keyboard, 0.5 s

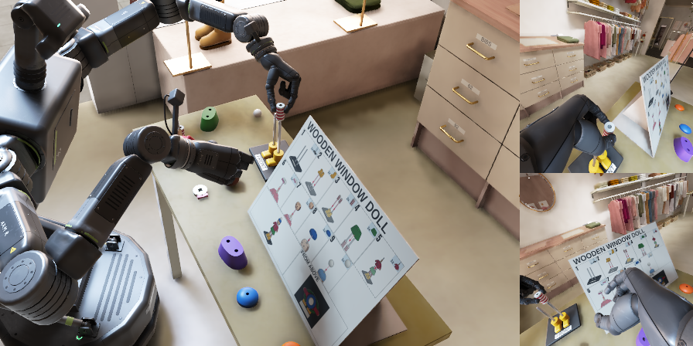R -41 743 819, 32 65 69, 91 0 -41, 24, tips 15 20 124, 15 74 125, 6 43 74, -10 40 66, -21 39 60. L 61 782 1046, -12 73 -68, -98 0 18, 7, tips 15 -31 125, 15 -61 125, 7 -45 63, -10 -42 57, -22 -41 52. Base. Camera 982, 1 70 72, 100 -1 0

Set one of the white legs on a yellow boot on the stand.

L> f22 s2 x7
